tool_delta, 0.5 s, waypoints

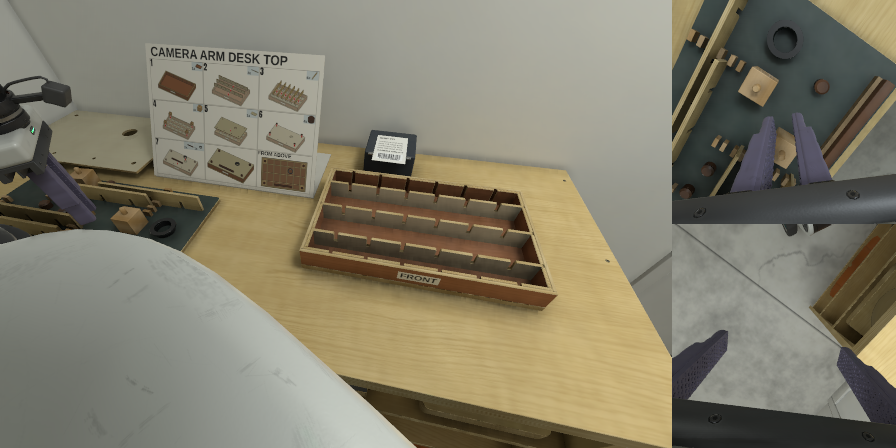R 451 299 -125, 0 100 0, -28 0 96, 128. L -448 361 380, 3 100 3, 49 1 -87, 20. Base. Head 41 46. Camera 460, 0 72 69, 100 0 0

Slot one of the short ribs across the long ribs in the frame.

R500500500 L595449503498496565500
